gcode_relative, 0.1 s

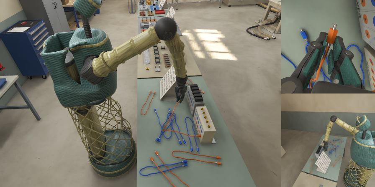R 692 -144 140, 6 5 -100, 75 -66 1, 15. Base. Camera 307 -1196 1141, 4 76 -65, 99 -10 -5

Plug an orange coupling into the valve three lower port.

G91 G1 X4.5 Y-0.1 Z6.2 A0.0 B0.1 C-6.9 S0.0
